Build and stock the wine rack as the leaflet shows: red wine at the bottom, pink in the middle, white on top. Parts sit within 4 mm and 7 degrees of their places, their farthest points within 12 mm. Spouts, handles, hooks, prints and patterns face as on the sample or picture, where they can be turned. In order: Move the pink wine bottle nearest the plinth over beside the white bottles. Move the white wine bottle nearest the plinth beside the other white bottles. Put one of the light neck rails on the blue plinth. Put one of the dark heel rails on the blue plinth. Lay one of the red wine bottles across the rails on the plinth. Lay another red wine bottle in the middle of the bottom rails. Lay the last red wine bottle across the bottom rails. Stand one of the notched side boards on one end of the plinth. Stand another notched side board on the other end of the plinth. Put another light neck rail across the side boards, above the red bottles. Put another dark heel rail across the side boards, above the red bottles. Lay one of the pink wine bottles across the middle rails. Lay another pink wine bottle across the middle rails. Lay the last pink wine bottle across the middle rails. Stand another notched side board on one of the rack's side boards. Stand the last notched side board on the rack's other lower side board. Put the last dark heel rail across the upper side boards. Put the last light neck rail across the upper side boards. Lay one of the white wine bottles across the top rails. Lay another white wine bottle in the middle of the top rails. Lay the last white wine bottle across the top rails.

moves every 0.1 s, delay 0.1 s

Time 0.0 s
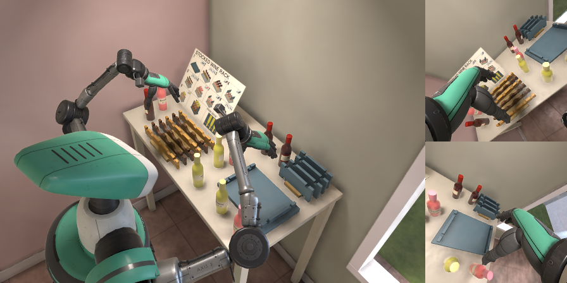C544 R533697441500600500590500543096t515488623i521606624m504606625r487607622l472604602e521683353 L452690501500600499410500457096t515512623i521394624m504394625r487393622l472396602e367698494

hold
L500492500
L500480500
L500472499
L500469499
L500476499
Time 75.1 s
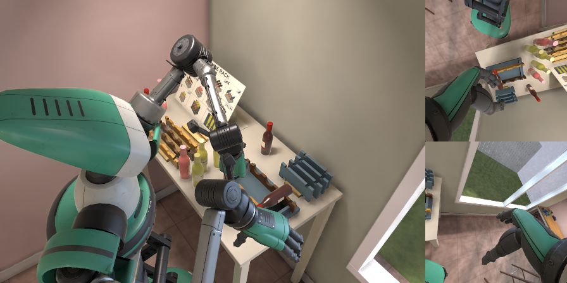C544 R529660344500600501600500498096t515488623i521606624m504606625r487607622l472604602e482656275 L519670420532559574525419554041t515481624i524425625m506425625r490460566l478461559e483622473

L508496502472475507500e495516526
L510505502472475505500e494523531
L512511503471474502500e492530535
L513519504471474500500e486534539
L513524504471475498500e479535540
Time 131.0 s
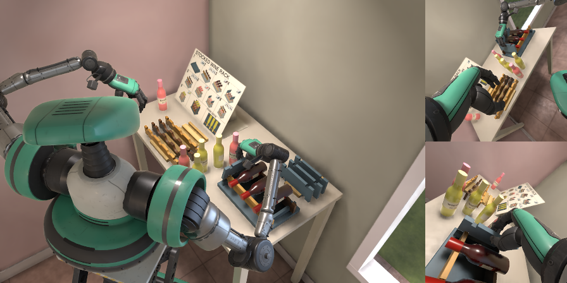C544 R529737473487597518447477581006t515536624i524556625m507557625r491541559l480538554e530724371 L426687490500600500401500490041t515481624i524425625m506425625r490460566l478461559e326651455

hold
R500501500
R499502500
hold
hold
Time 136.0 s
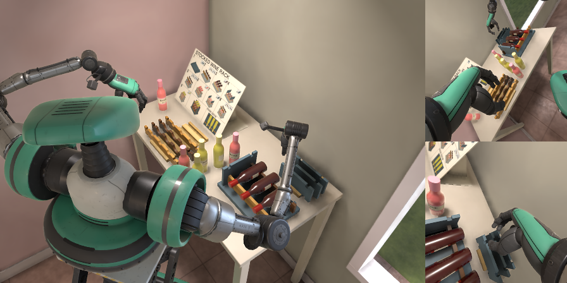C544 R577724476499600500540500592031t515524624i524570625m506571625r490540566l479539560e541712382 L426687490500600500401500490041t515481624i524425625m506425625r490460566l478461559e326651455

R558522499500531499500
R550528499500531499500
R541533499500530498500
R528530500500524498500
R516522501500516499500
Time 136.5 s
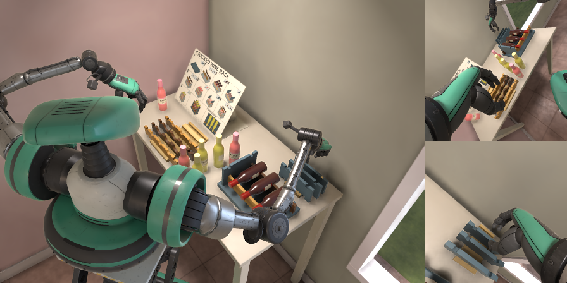C544 R599738476500600501578500562031t515524624i524570625m506571625r490540566l479539560e540712388 L426687490500600500401500490041t515481624i524425625m506425625r490460566l478461559e326651455

R507512501500508499500
hold
hold
hold
R499506498499500500500t500502500i500498500m500499500
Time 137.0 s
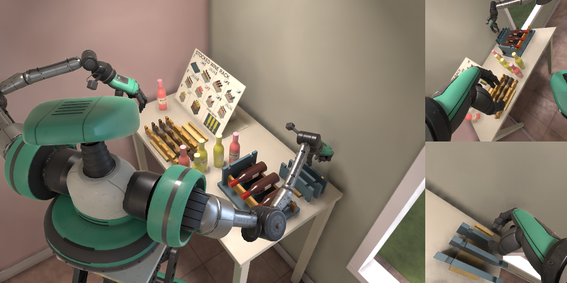C544 R600740476501600500581499559031t515524624i524570625m506571625r490540566l479539560e539712389 L426687490500600500401500490041t515481624i524425625m506425625r490460566l478461559e326651455

R498512497499501501500t500505500i500495500m500496500
R497519497
R498522497t500504500i500495500m500496500
R499521498499500501500t500503500m500496500
R500514499t501500500i500499500m500499500
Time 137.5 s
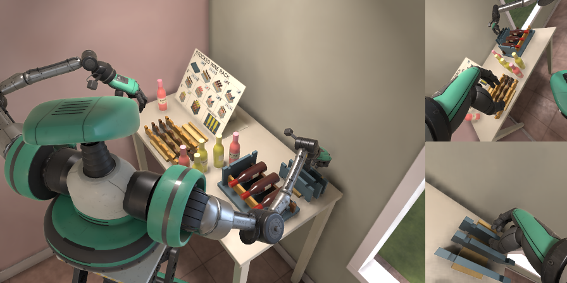C544 R599749474499600499581501558021t515529624i524564625m506566625r490540566l479539560e537715388 L426687490500600500401500490041t515481624i524425625m506425625r490460566l478461559e326651455

R500506500500500500500t501508498i499496499m500497499r500500499l500500499
Rt500501500i500499500m500499500r500500501l501500500
Rt500506498i500497499m500498499r500501500
Rt501513496i499493498m500493498r500501498l500501498
Rt500501501i500498500m500497501r499500500l500500501
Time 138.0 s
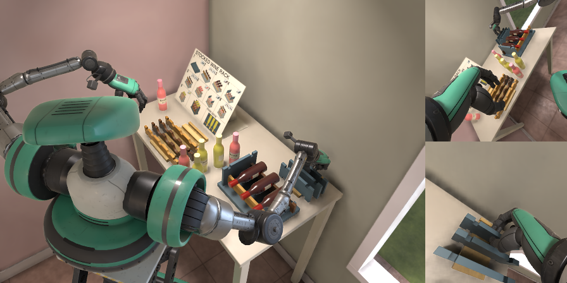C544 R599751474499600499581501558008t515537622i523560624m506561623r490541565l479540558e537715388 L426687490500600500401500490041t515481624i524425625m506425625r490460566l478461559e326651455

R500500500t500494502i500503501r500500501l500500501
Rt501500500i500499500m500501500r500500501l500500501
Rt501515495i499492498m500494497r500500497l500500498
Rt502525490i498486496m500489495r500500497l501500497
Rt502523491i498488496r500500497
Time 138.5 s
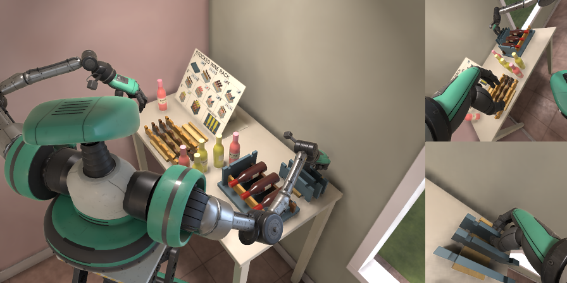C544 R599751474499600499581501558007t516538623i523559625m506559624r490540564l479539558e537715388 L426687490500600500401500490041t515481624i524425625m506425625r490460566l478461559e326651455

Rt502521491i498488495r500500497l501501497
Rm499490495
Rr500500497l500500498
Rr500500497l500500498
hold
Rr500501498l501498500
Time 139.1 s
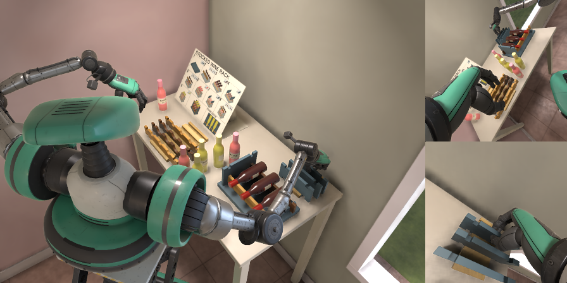C544 R599751474499600499581501558006t516538623i523559625m506559624r490540559l479540554e537715388 L426687490500600500401500490041t515481624i524425625m506425625r490460566l478461559e326651455

hold
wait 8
R500495500
R500487500
R500471500
R499456499500499500500
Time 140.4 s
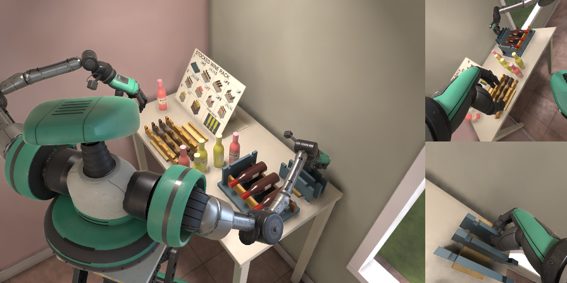C544 R599748474499600499581501558006t516538623i523559625m506559624r490541558l479538554e538714388 L426687490500600500401500490041t515481624i524425625m506425625r490460566l478461559e326651455

R498445497500495499500
R495445492501489499500
R490453484502480498500
R483465476503473498500
R477475468503468498500
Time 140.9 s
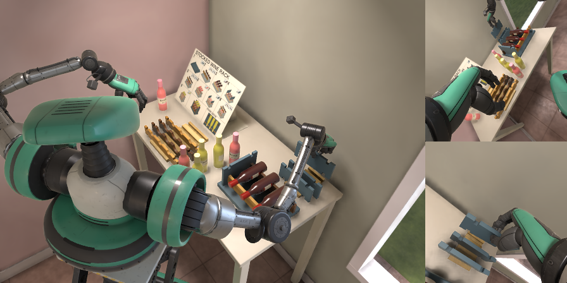C544 R595722469502600502564497577006t516538623i523559625m506559624r490541558l479538554e543709381 L426687490500600500401500490041t515481624i524425625m506425625r490460566l478461559e326651455

R473481461504467498500
R469488456504466499500e491512460
R467494453504466499500e485516465
R466501453504466500500e481518469
R467507453504466501500e479517473
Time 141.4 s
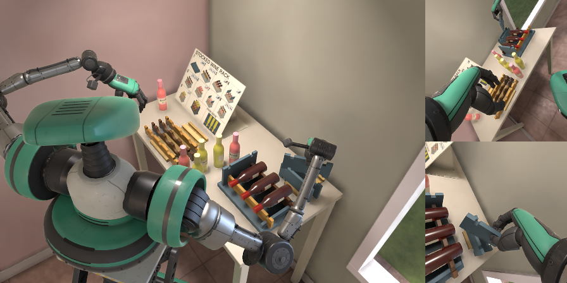C544 R579716448502599511511489599006t516538623i523559625m506559624r490541558l479538554e538716362 L426687490500600500401500490041t515481624i524425625m506425625r490460566l478461559e326651455

R469514455504466501500e479516478
R471521458504466502500
R475528464503467502500
R481530471503469503500e493499480
R487527481502475503500e500493482
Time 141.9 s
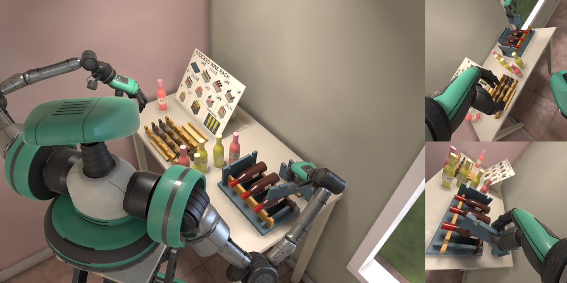C544 R566725430493598516460482590006t516538623i523559625m506559624r490541558l479538554e529721351 L426687490500600500401500490041t515481624i524425625m506425625r490460566l478461559e326651455

R493520488501483502500e503491486
R497511495501491501500e503495493
hold
hold
hold
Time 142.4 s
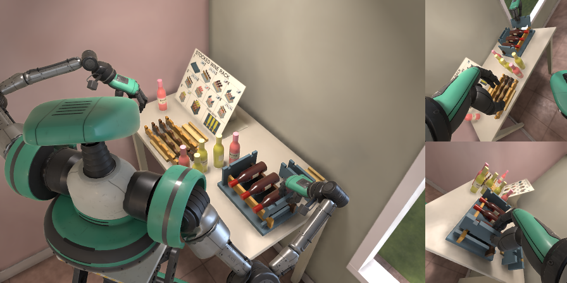C544 R563732426487598516442479579006t516538623i523559625m506559624r490541558l479538554e530719348 L426687490500600500401500490041t515481624i524425625m506425625r490460566l478461559e326651455

hold
hold
R499501499501500500500
R498503498502500500500
R497503498503500500500
R498503499503500499500
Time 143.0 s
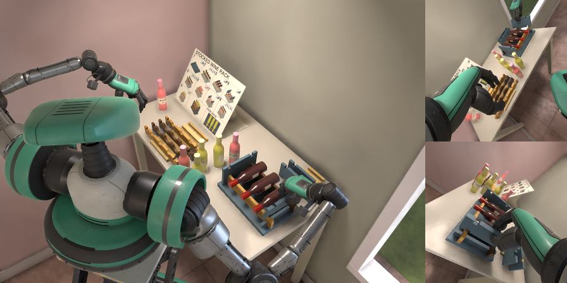C544 R563733425487597519442477579006t516538623i523559625m506559624r490541558l479538554e529720347 L426687490500600500401500490041t515481624i524425625m506425625r490460566l478461559e326651455

R499503499
R500503499501500500500
R499502499
R498501499
R499501500499500501500
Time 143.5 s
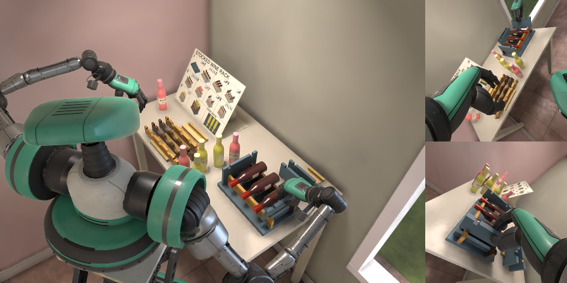C544 R562734425488597521442476578006t516538623i523559625m506559624r490541558l479538554e527721347 L426687490500600500401500490041t515481624i524425625m506425625r490460566l478461559e326651455

R501501501498500502500
R502501502
R502501501499500502500
R501501501
R500500500
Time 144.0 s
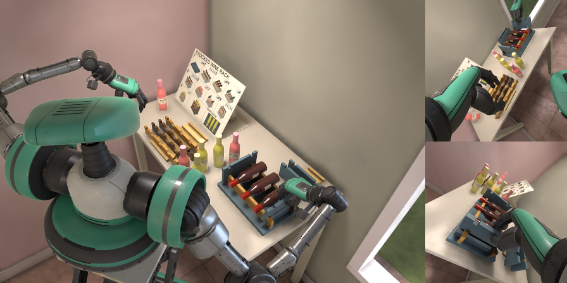C544 R563735426485597519443476579006t516538623i523559625m506559624r490541558l479538554e529721348 L426687490500600500401500490041t515481624i524425625m506425625r490460566l478461559e326651455

hold
hold
R500500500
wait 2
R500502499
R499505499501499499500
R500506499
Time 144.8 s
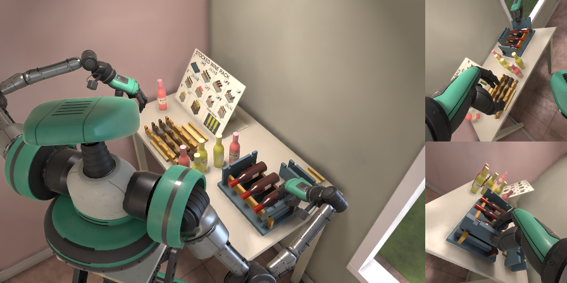C544 R563736425485597519443476578006t516538623i523559625m506559624r490541558l479538554e528721347 L426687490500600500401500490041t515481624i524425625m506425625r490460566l478461559e326651455

R500505500
R500503499498500499500
R500501499497500498500
R500500500496500498500
R500500500497500498500
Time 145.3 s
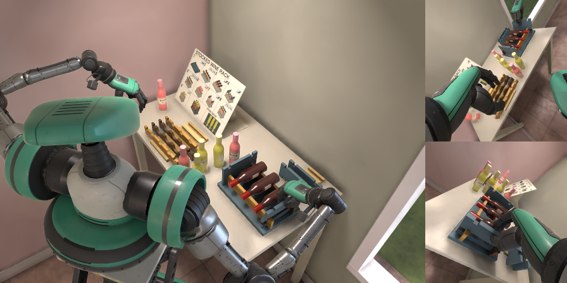C544 R563738425487598516442480579006t516538623i523559625m506559624r490541558l479538554e528721347 L426687490500600500401500490041t515481624i524425625m506425625r490460566l478461559e326651455

hold
R500500500
R500501500
R499501501
hold
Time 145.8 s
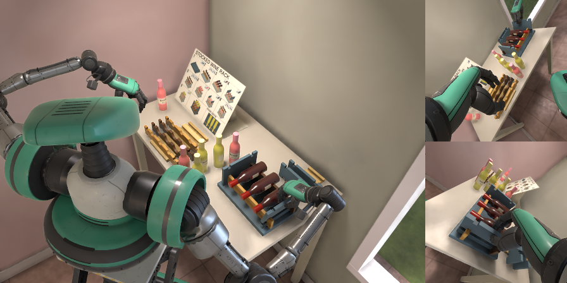C544 R563738425489598515441481579006t516538623i523559625m506558624r490541558l479538554e528720347 L426687490500600500401500490041t515481624i524425625m506425625r490460566l478461559e326651455

hold
hold
R499501502496500498500
R498502503492500496500
R497503505490500494500
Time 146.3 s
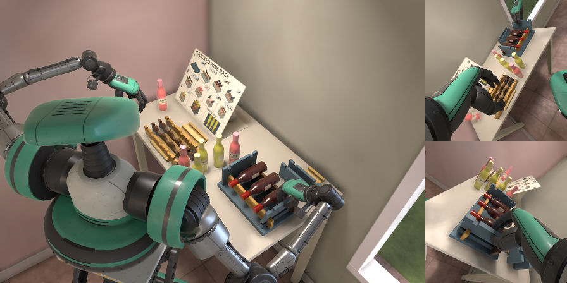C544 R562739426491599510441487580006t516538623i523558624m506558623r490541558l479538554e530719347 L426687490500600500401500490041t515481624i524425625m506425625r490460566l478461559e326651455

R496504507491500494500
R496507507492500495500
R498508506494500496500
R499507504496500497500
hold
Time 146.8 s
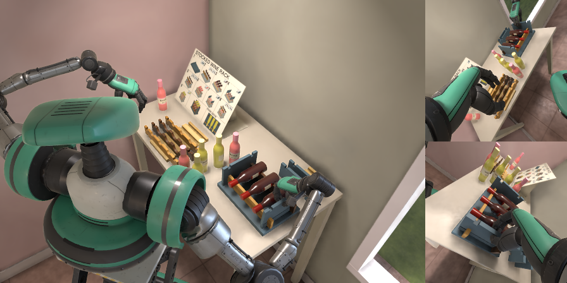C544 R561740428500600498440502580006t516537623i523558624m506558623r490541558l479538554e533717348 L426687490500600500401500490041t515481624i524425625m506425625r490460566l478461559e326651455

hold
hold
R500505499
R499506498501500500500
R500507497503500501500
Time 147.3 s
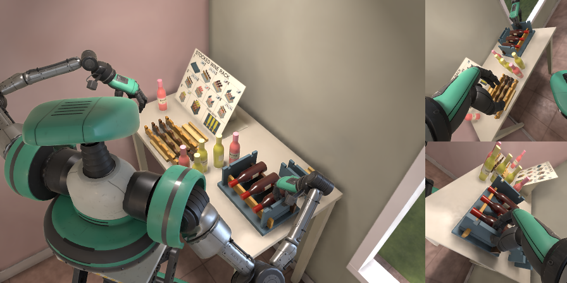C544 R561741428501600498440502580006t516537623i523558624m506558623r490541558l479538554e532717347 L426687490500600500401500490041t515481624i524425625m506425625r490460566l478461559e326651455

R501506496504500502500
R502505497503500503500
R501506498500500501500
R499505501496500498500
R497505504492500495500
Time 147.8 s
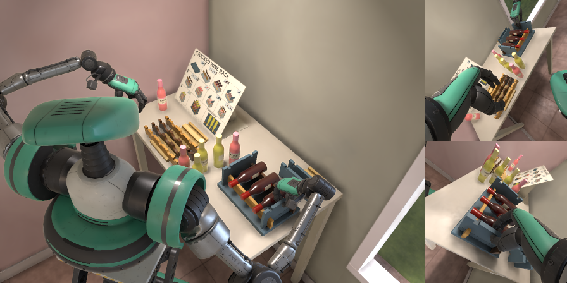C544 R561741428501600499440501580006t515538623i523558624m506558623r490541558l479538554e531718347 L426687490500600500401500490041t515481624i524425625m506425625r490460566l478461559e326651455

R497505504493500496500
hold
R500505499501500501500
R501505497504500503500
hold
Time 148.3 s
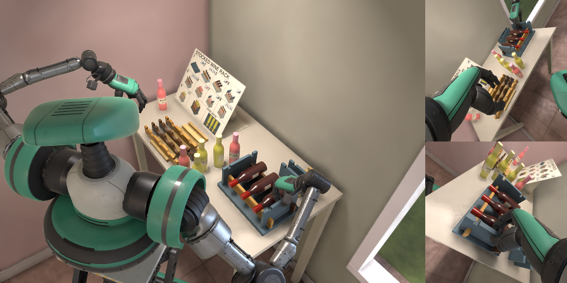C544 R561741428502600498441503581006t515537623i523558624m506558623r490541558l479538554e532717347 L426687490500600500401500490041t515481624i524425625m506425625r490460566l478461559e326651455

hold
R501505499
hold
Rt502516494i499492497m500493497
R500503500t500506498i500497499m500498499
R500500502t500499500i500501500m500501500
Rt500499500i500501500
Rt500499500i500502500m500502500
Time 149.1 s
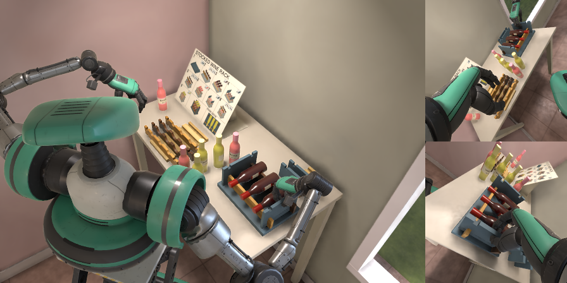C544 R561741428501600498441503580009t515535623i523559624m506559623r490541558l479538554e532717347 L426687490500600500401500490041t515481624i524425625m506425625r490460566l478461559e326651455

R500500500t500499500i500503500m500503500
Rt500494500i500506500m500506500r500500501l500500501
Rt500492501i500506501m500505502r500499504l500500503
Rm500505502
R500499500i501503501r500500504 L501501501t500498500i500502500m500502500
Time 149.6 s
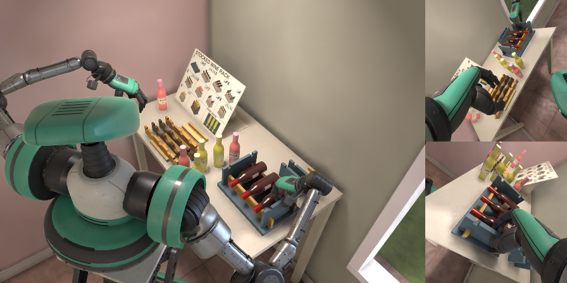C544 R561741428501600498441502580021t515528624i523565625m506565624r491540561l479538556e532717347 L426687490500600500401500490041t515481624i524425625m506425625r490460566l478461559e326651455

R500494500t500499500r499501503l500500501 L504507505500497500500t500496500i500504500m500504500
R500489500m500501500r499500503l500501501 L509515511500494500500t500499500i500501500m500501500
R500487500r500500502 L517526520500489500500t500491498i500504499m500504499r500500499l501500499
R500488500r500500502l500501501 L524536527500485500500t500499500i500502500m500502500r500501500l501500500
R500492500r500500501l500500501 L528543532500483500500t500492498i500504499m500504499r500500499e526495521
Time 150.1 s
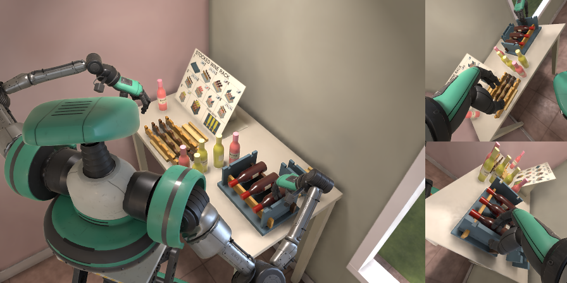C544 R561737428501600498441502580025t515527624i524567625m506567625r490540565l479539558e534716348 L431695495500600500402500479032t515476624i524429625m506429625r490460566l479461559e331650460

Rl500500501 L528544533500484500500t501482496i499509499m500509498r500500497l500500498e530495522
L528544534501485499500t500499500i500500501m500501500r500499500l500500501
R500500500 L528545533501485499500t500507502m500497501r500500501l500500501
L528545533501487499500
L529544533501488499500i500498500m500497501e543509521
